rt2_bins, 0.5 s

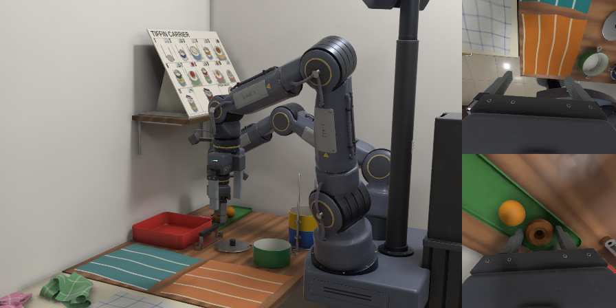R 647 -283 23, 0 0 -100, -70 72 0, 68. L 339 236 247, 0 0 -100, 0 -100 0, 110. Base. Camera -339 1480 625, 46 -87 -18, -88 -47 1

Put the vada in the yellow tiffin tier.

0 128 128 128 128 128 128 114 128 128 128 128 128 128 0 128 128 128
